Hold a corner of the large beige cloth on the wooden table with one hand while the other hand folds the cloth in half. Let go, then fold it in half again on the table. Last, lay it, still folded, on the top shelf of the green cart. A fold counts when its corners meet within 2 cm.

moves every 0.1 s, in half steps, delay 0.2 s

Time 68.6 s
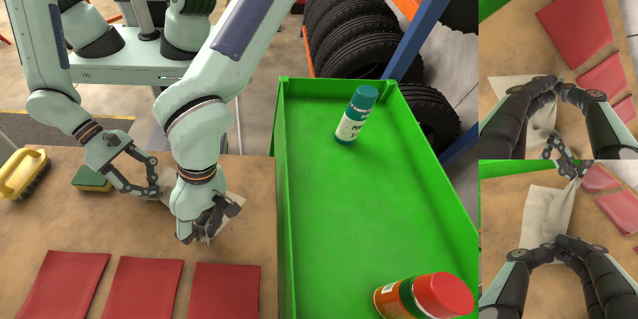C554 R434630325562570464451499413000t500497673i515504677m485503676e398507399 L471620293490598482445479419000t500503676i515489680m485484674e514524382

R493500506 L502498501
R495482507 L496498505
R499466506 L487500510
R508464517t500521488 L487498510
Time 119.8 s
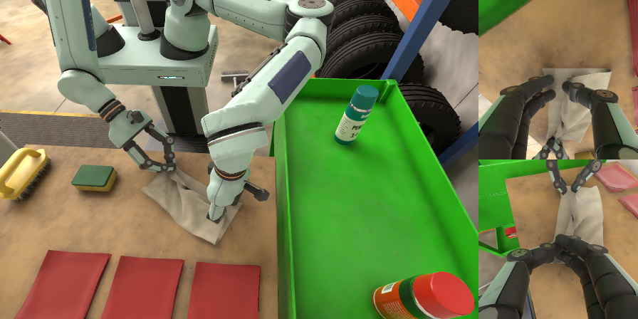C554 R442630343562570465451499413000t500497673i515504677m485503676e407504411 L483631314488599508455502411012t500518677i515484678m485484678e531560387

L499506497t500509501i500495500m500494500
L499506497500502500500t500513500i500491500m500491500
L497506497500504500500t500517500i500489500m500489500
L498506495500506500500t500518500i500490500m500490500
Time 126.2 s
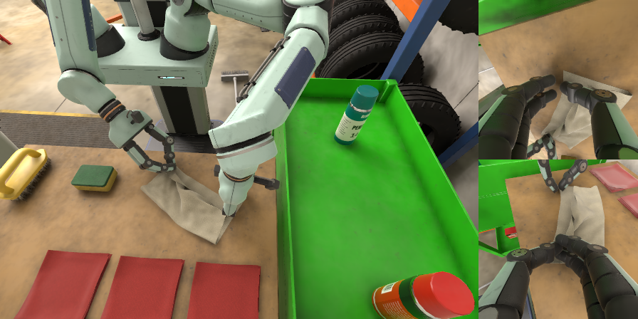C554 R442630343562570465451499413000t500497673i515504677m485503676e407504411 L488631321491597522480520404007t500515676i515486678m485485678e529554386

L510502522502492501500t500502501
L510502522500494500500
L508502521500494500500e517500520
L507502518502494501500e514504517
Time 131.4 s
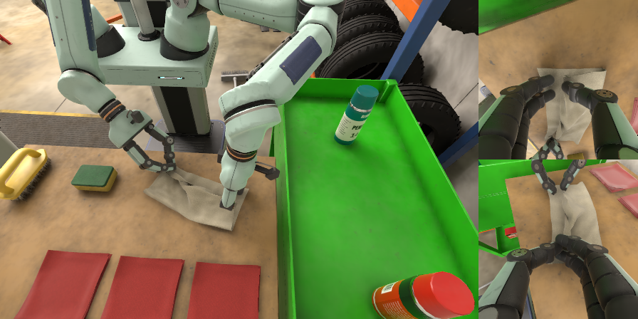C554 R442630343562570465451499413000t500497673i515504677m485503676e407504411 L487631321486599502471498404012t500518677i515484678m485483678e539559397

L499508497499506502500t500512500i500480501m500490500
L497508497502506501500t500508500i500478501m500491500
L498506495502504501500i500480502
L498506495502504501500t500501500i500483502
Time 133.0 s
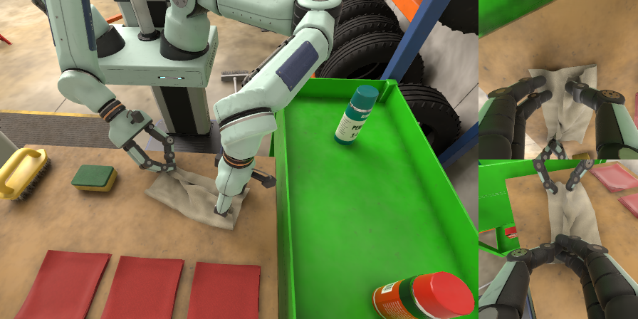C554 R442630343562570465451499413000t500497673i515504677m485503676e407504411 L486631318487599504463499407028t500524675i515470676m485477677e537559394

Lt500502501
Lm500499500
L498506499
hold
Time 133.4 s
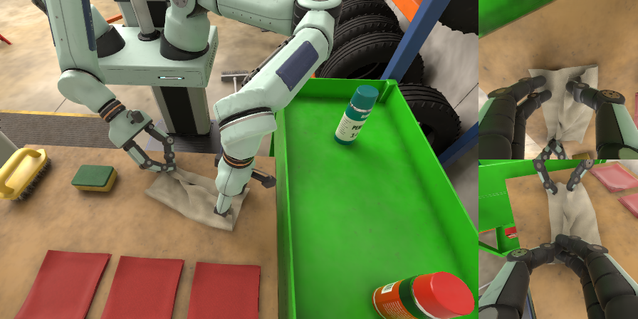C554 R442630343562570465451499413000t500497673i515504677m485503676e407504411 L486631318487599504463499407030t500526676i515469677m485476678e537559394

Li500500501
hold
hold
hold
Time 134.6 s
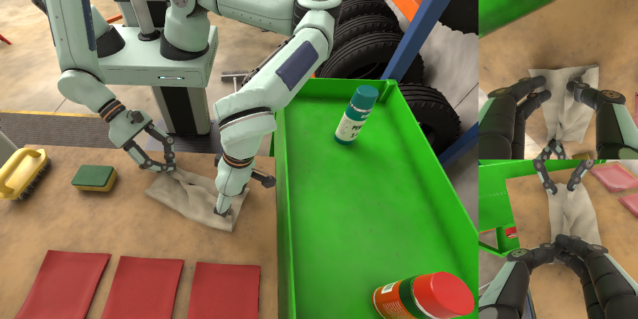C554 R442630343562570465451499413000t500497673i515504677m485503676e407504411 L486631318487599503463498407031t500526676i515469677m485476678e537559394

hold
hold
hold
hold
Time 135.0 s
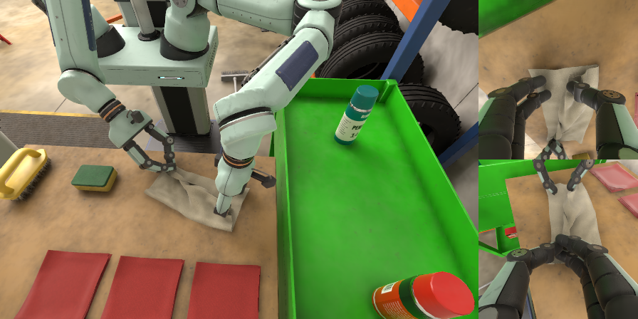C554 R442630343562570465451499413000t500497673i515504677m485503676e407504411 L486631318487599503463498407031t500526676i515469677m485476678e537559394

hold
hold
hold
hold
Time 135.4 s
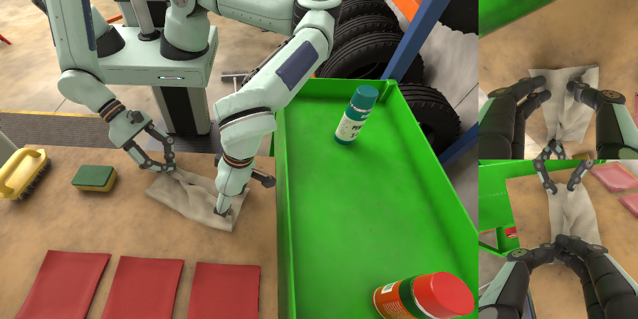C554 R442630343562570465451499413000t500497673i515504677m485503676e407504411 L486631318487599503463498407031t500526676i515469677m485476678e537559394

hold
hold
hold
L499506502499498502500
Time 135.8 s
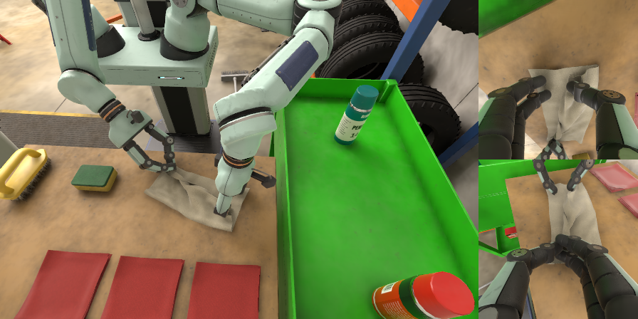C554 R442630343562570465451499413000t500497673i515504677m485503676e407504411 L486631318487599503463498407031t500526676i515469677m485476678e537559394

R497508503 L498506506499496502500
R494508504 L498506510501494503500
R491508505 L498506514501494503500e509508510
R489508504 L499506517500492500500
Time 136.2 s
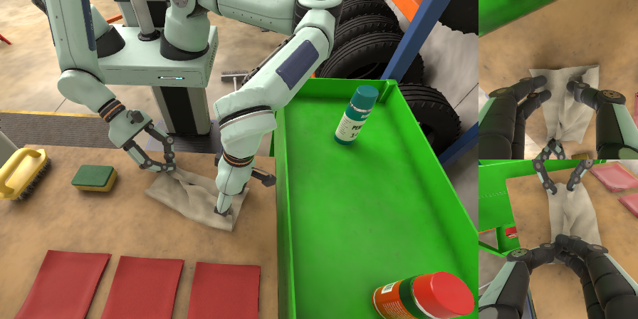C554 R442630344562570465451499413000t500497673i515504677m485503676e407504411 L486631319487599503464498407031t500527676i515471677m485476678e537559394

R489508504 L498506519500490500500
R488508503 L498506521500490500500
R487508505 L497506523501490503500
R487508505 L499506523501488503500
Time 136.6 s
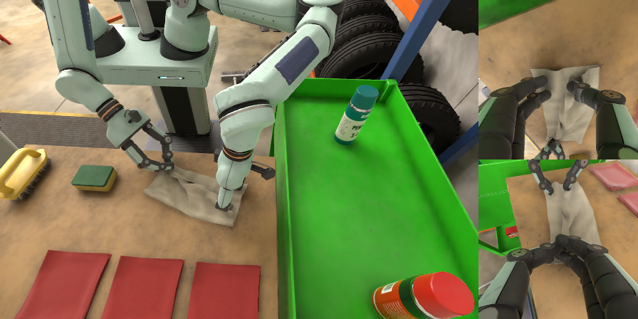C554 R440630344562570465451500413000t500497673i515504677m485503676e406503411 L485631322487599502470498405030t500527676i515473676m485476678e539559397

R487508505 L498506525502488501500
R487508505 L496506524502488501500e511500515
R485508504 L495506526502488501500e515502522
R485508504 L495506526500488500500
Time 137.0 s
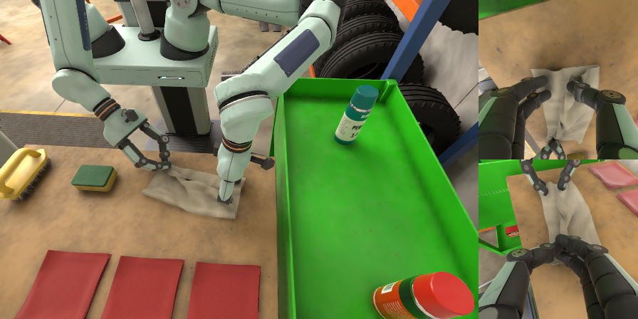C554 R438630345562570465451500413000t500497673i515504677m485503676e406503411 L485631327487599501478498402030t500527676i515473676m485476678e541557400

R487508505 L495506526500486500500
R487508505 L495506526502488501500
R487508505 L494506524501488503500
R487508505 L495506522501490503500
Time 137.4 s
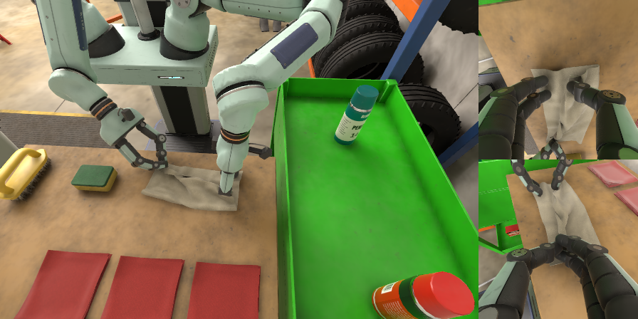C554 R436630346562570465451500413000t500497673i515504677m485503676e405502410 L484631332487599500487498401030t500527676i515474676m485476678e544555404

R487508505 L495506522502490501500e509502515
R489508504 L496506520502490501500
R490508502 L495506517500492500500
R492508503 L496506515500494500500
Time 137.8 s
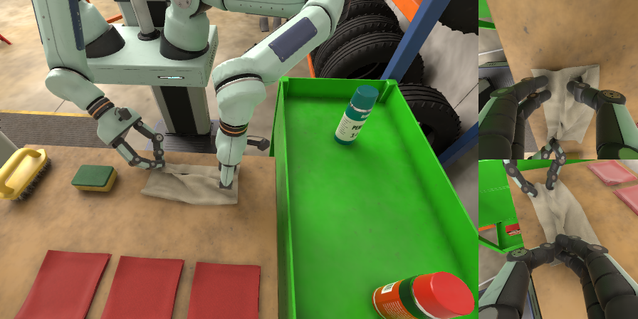C554 R434630346562570465451500413000t500497673i515504677m485503676e404502409 L483631336486599499494498400030t500527676i515474676m485476678e545553407

R492508503 L497504512i500495502
L498504506502496501500
L499506502
hold
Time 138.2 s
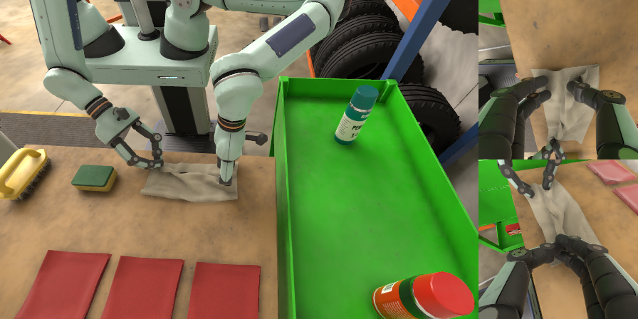C554 R433630347562570465451500413000t500497673i515504677m485503676e403502409 L482631339487599498498498400030t500527676i515473676m485476678e546552409

hold
hold
hold
hold
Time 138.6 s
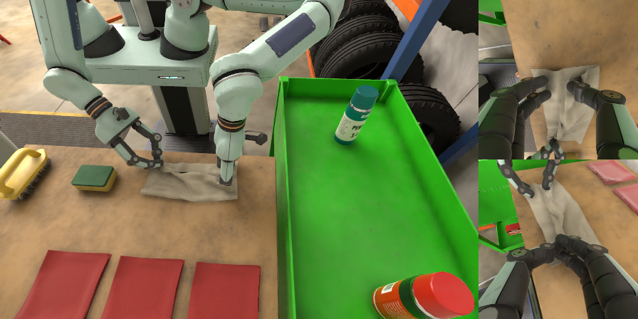C554 R433630347562570465451500413000t500497673i515504677m485503676e403502409 L482631339487599498499498400030t500527676i515473676m485476678e546552409

hold
hold
hold
hold
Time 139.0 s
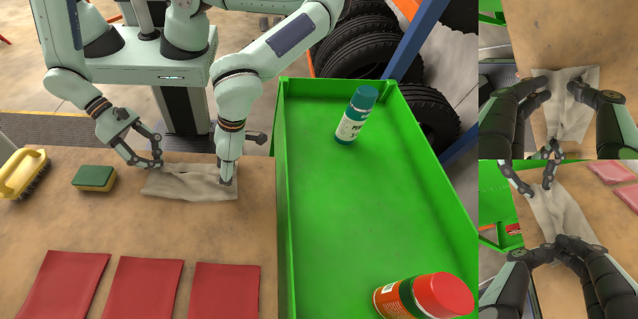C554 R433630347562570465451500413000t500497673i515504677m485503676e403502409 L482631339487599498499498400030t500527676i515473676m485476678e546552409

hold
hold
hold
hold
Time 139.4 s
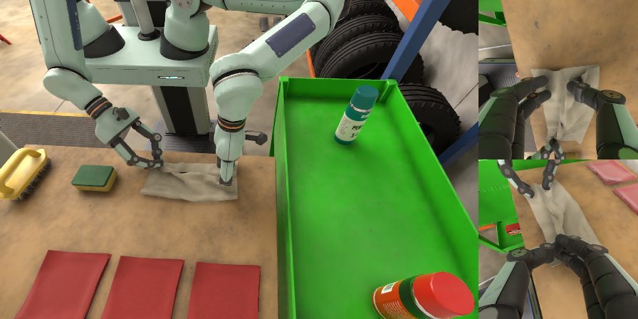C554 R433630347562570465451500413000t500497673i515504677m485503676e403502409 L482631339487599498499498400030t500527676i515473676m485476678e546552409

hold
hold
hold
hold
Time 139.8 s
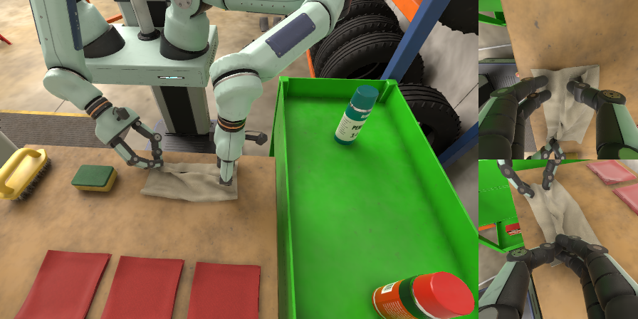C554 R433630347562570465451500413000t500497673i515504677m485503676e403502409 L482631339487599498499498400030t500527676i515473676m485476678e546552409

hold
hold
hold
hold
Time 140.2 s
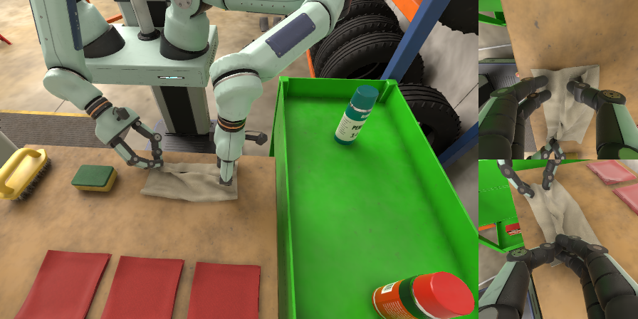C554 R433630347562570465451500413000t500497673i515504677m485503676e403502409 L482631339487599498499498400030t500527676i515473676m485476678e546552409

hold
hold
hold
hold
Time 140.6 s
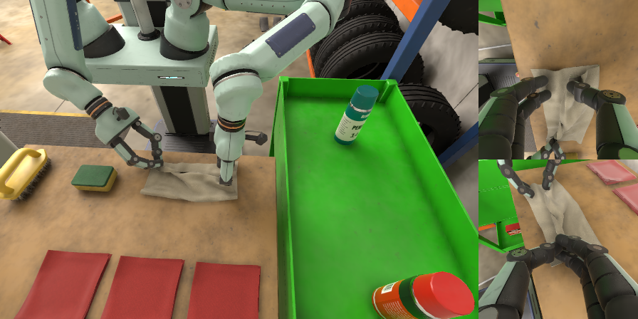C554 R433630347562570465451500413000t500497673i515504677m485503676e403502409 L482631339487599498499498400030t500527676i515473676m485476678e546552409

hold
hold
hold
hold
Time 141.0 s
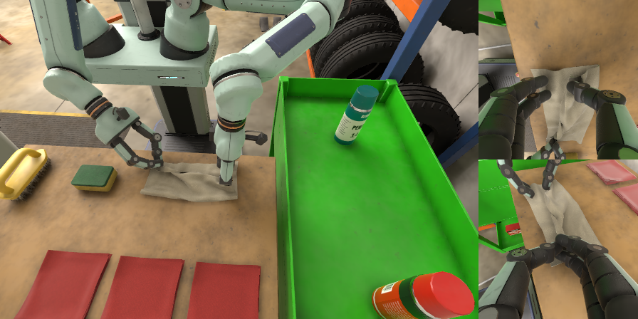C554 R433630347562570465451500413000t500497673i515504677m485503676e403502409 L482631339487599498499498400030t500527676i515473676m485476678e546552409

hold
hold
R497502501 L500498500t500501500m500499500
R497496501 L499488497t500504501i500495502m500496501
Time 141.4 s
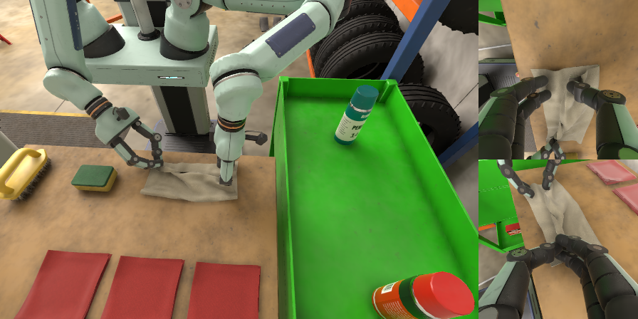C554 R433630347562570465451500413000t500497673i515504677m485503676e403502409 L482631339487599498499498400030t500527676i515473676m485476678e546552409

R499488502 L499474493499502502500t500506500i500495501m500493500e495488496
R501478503500502500500 L498462488500504500500t500506500m500493500e495482496
R504474502500504500500 L501464487501510498500t500504500m500495500
R508472501500504500500 L503474488501518498500
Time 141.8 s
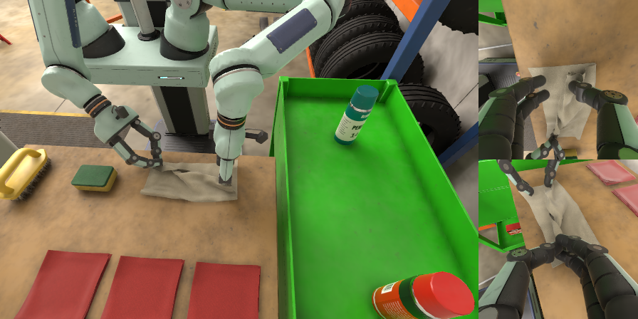C554 R432629347561571465451500413000t500497673i515504677m485503677e403500410 L482629338486599499498498400037t500530677i515469678m485472678e546550409

R516476503500508500500 L502486490501528498500
R525482507500514500500 L503494493502534496500e492510483
R535488509500520500500t500517490i500484492m500485492 L506498492502536494500e491514481
R539492510500524500500t500512494i500489495m500490495 L506498492502536494500e489510480
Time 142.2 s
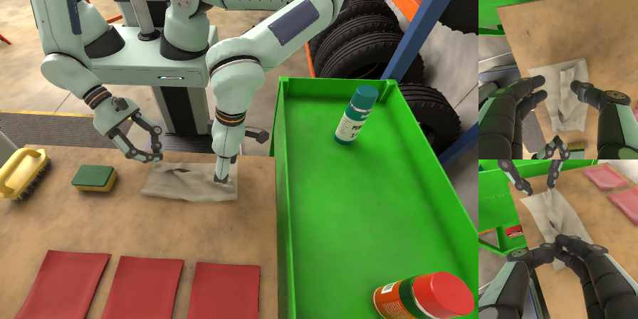C554 R435623347560571462446500416000t500497673i515504677m485503677e402496415 L482623336488599501482499402044t500534677i515467678m485468678e544547406

R542496509500524500500t500507496i500493496m500494497 L506498492502536494500e490506483
R544496510500524500500t500501499i500498499m500498499 L505498493502536494500e490508483
R545496511500526500500t500496501i500502500m500502501 L503498493502536496500
R545496511500526500500t500496501m500503501 L505498493502536496500
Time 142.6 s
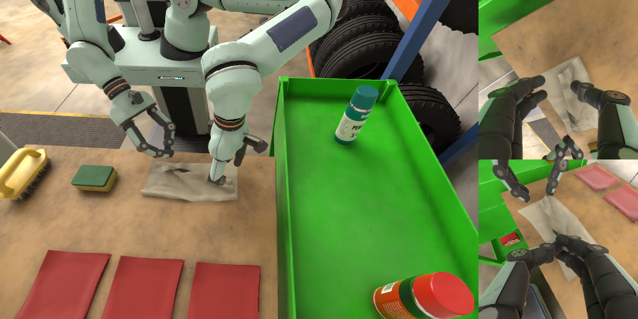C554 R442621349554571454435500424000t500496674i515504677m485504677e411496426 L484622334491600505460501408044t500534677i515467678m485468678e542550402

R544496510497526501500 L506498492501536494500
R544496510497526501500e549526578 L504498491501536494500e490510483
R546498509500524500500e546532574 L505498493502536494500e491514485
R550500506500520500500e541534566 L505498493502536496500
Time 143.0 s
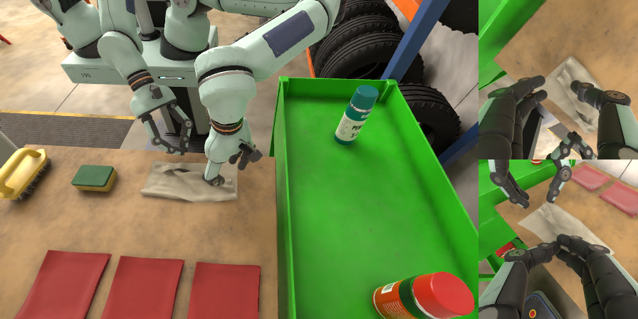C554 R452620351543571444421500439000t500493674i515506677m485506678e419499440 L485622332497600508434504425044t500534677i515467678m485467678e540551399

R549502502499516502500e536536553 L504498491502536496500
R552504501499514502500t500509496i500492497m500492497e531536539 L504498491501536494500
R556508496498510499500t500519490i500484493m500485492e528536525 L505498493501536494500
R560512493t500521488i500483491m500483491e525538513 L505498493502536494500
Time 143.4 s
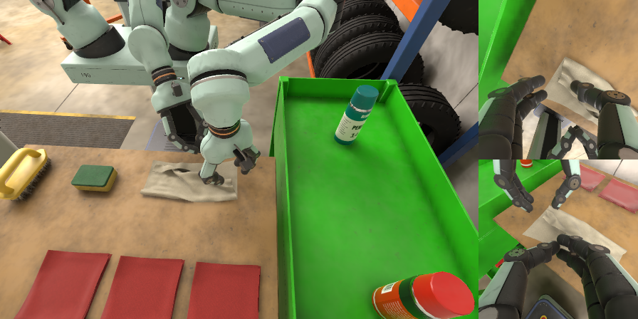C554 R461620352535571439414500450000t500492675i515507677m485507678e428505453 L486621331502600509419507442044t500534677i515467678m485467678e538554396

R559514488t500514492i500488494m500489494e523538503 L505498493502534496500
R559514488500500500500t500507496i500493497m500494497e518534494 L503498493502534496500
R555514489t500501499i500498499m500498499e514528488 L505498493502536494500
R546516489t500496501i500503501m500503501e512526488 L505498493502536494500
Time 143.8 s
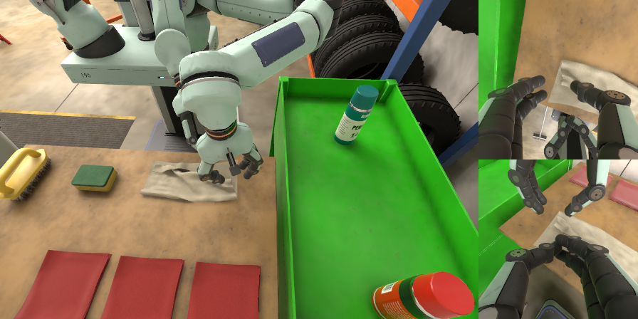C554 R475623350533571437411500454000t500496673i515504676m485504676e433513456 L488621329508599509406511468044t500534677i515467678m485467678e536556393

R536514492t500496501i500503501 L505498493502534496500
R528514495 L504498495500532496500
R518514494 L502498494500526496500
R508514492t500504499i500497499m500497499 L502498496501518498500
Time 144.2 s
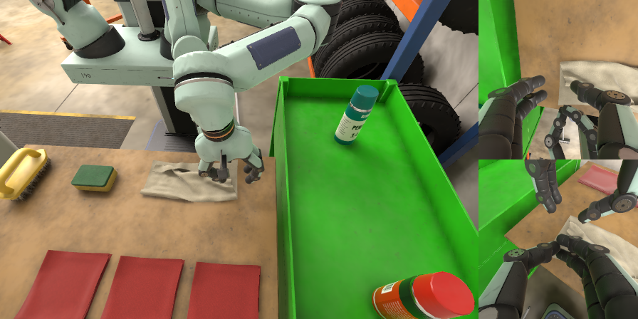C554 R484626348533571437411500454000t500492674i515506677m485507677e435518453 L489621328513599508401514494044t500534677i515467678m485467678e535558392

R502514494t500515494i500488495m500488495 L501498498501508498500
R502514494t500524487i500481490m500481490
R502512496t500518491i500485493m500485493
R502510496t500511495i500490496m500490496
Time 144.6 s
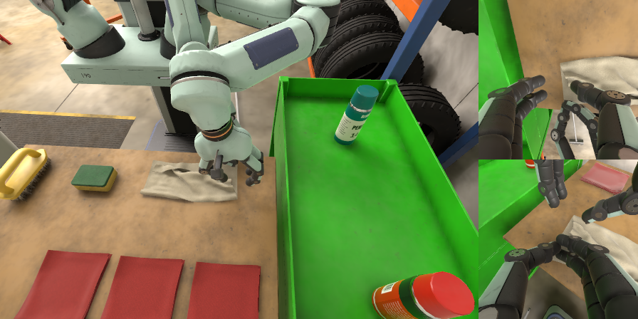C554 R486629347532571437411500454000t500494674i515505677m485505677e436521451 L489620327516599506401516505044t500534677i515467678m485467678e535558391

R502512496t500519490i500484492m500484493
R502514496t500521487i500482490m500482491
hold
Rt500521488
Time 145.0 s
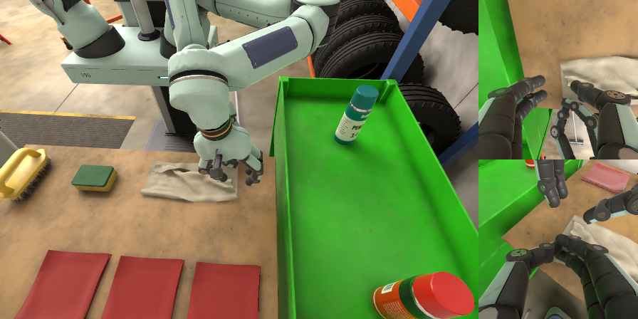C554 R486630346533571437411500454000t500496673i515504677m485503676e437522451 L489620327516598506401516504044t500534677i515467678m485467678e535558391

Ri500482491m500483492
hold
Rt500521488 L500502500
L503506503
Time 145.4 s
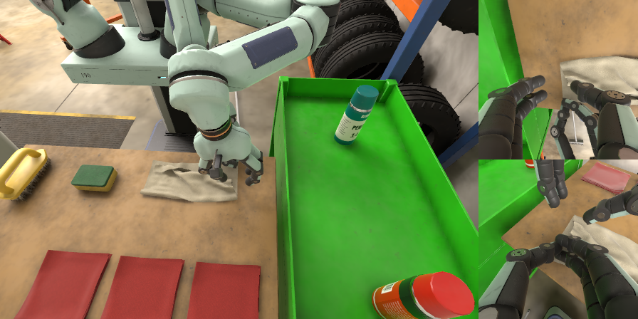C554 R486630346533571437411500454000t500496673i515504676m485503675e437522451 L489620327516598506401516504044t500534677i515467678m485467678e535558391

L505514509e508520508
L508522512e511528511
L507530514e513524514
L506530511e509520510
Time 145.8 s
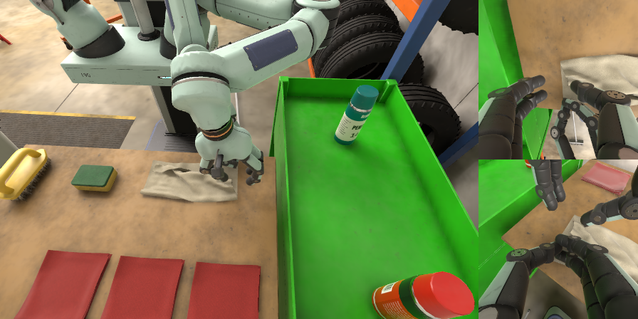C554 R486630346533571437411500454000t500496673i515504677m485503675e437522451 L490622329516599506401516504044t500534677i515467678m485467678e535560392

Re504512502 L503528508e504522506
L501524503
L503518499
L501512494
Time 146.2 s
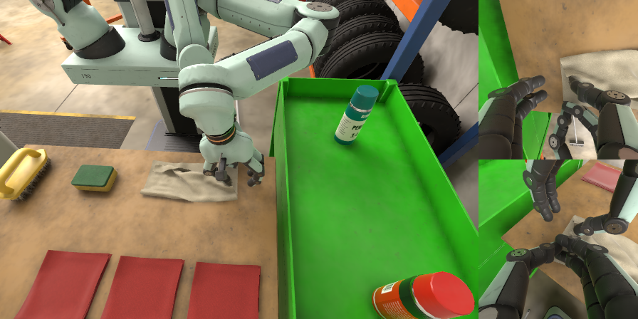C554 R486630346533571437411500454000t500496673i515504677m485503675e437522451 L491627331516598506401516504044t500534677i515467678m485467678e537565394

L500508489
L499504482
L501504478
L499504476t500502500
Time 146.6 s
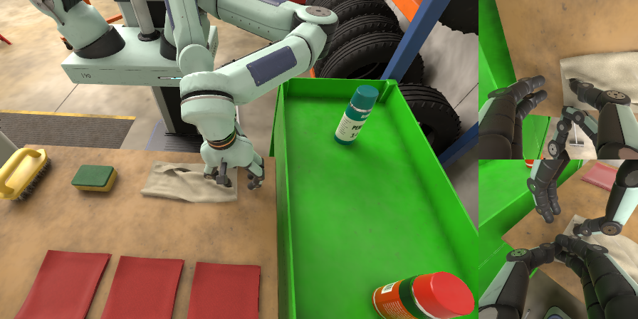C554 R486630346533571437411500454000t500496673i515504677m485503675e437523451 L491630330516599506401516504044t500533676i515467678m485467678e537567393

L499504476e487510486
L499504476t500502501e487510486
L498502475t500502501e487506486
L498502475t500502501e487504486
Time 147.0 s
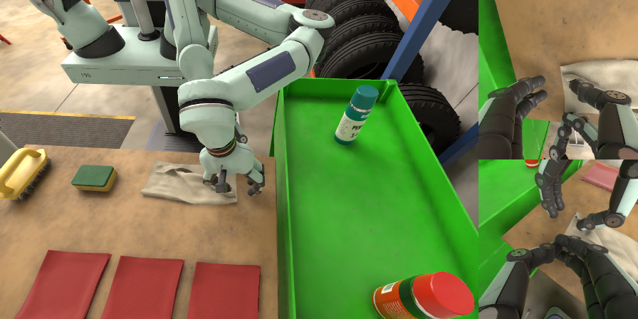C554 R486630346533571437411500454000t500496673i515504677m485503675e437523451 L491630325516599507401515505044t500534676i515467678m485467678e534568391

L498504475e485508485
L499504476t500502501
L499504476
L499504476t500502501
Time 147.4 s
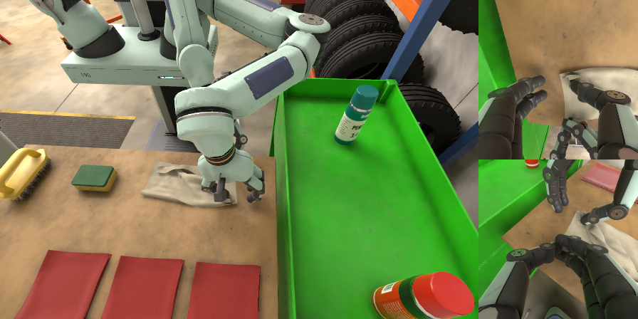C554 R486630346533571437411500454000t500496673i515504677m485503675e437523451 L490630321516599507401515505044t500534676i515467678m485467678e531569388

L500504474
L498504473
L498504475
L499504476t500502500
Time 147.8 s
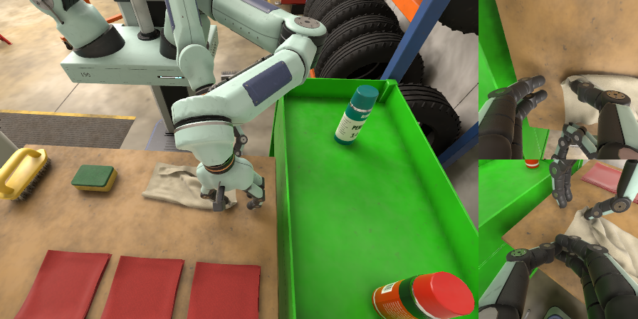C554 R486630346533571437411500454000t500496673i515504677m485503675e437523451 L490630316516599507401515505045t500534677i515467678m485467678e528569385

L499504478e487512490
L499504482
L501504487
L501504492
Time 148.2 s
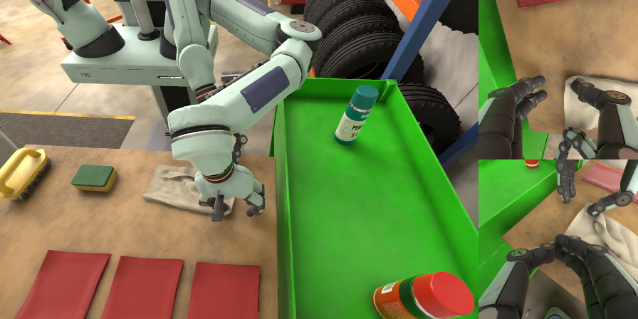C554 R486630346533571437411500454000t500496673i515504677m485503675e437523451 L489630311516599507401515505045t500535676i515467678m485467678e525570382

hold
hold
hold
L502504496
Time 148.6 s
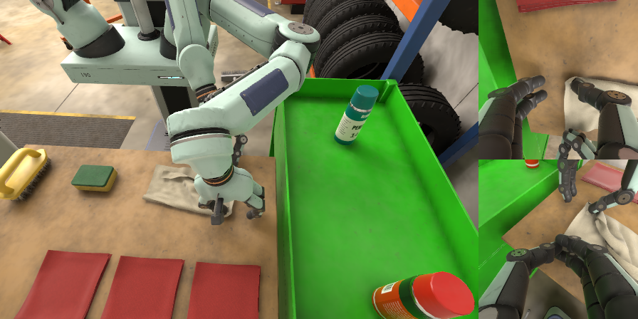C554 R486630346533571437411500454000t500496673i515504677m485503675e437523451 L490630310516599506401515505045t500535676i515467678m485467678e524570381

L501504494
L498506488t500501501
L500506485
L501506483
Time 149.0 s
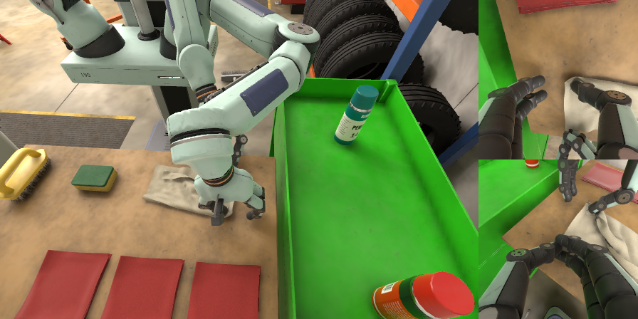C554 R486630346533571437411500454000t500496673i515504677m485503675e437523451 L490630309516599506401515505045t500535676i515467678m485467678e524570381

L499506482
L500506480
Rt500521488 L500506480
L500506480t500503501
